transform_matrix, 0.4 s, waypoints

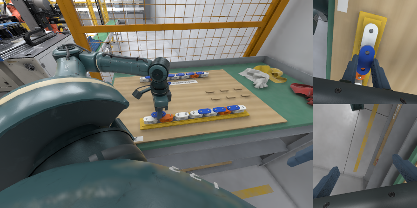R 394 -134 178, 0 0 -100, 0 100 0, 110. L 303 309 85, 0 0 -100, 52 85 0, 27. Base. Head 50 44. Camera 82 63 460, 46 55 -69, 77 -64 0
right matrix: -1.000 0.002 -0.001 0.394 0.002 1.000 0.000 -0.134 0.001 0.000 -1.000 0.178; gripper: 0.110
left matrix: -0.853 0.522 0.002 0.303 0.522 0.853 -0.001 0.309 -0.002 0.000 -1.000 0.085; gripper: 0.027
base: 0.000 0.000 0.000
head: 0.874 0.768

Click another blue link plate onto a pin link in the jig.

right matrix: -1.000 0.002 -0.002 0.394 0.002 1.000 0.000 -0.134 0.002 0.000 -1.000 0.178
left matrix: -0.858 0.514 0.002 0.302 0.514 0.858 -0.001 0.308 -0.002 0.000 -1.000 0.081; gripper: 0.000
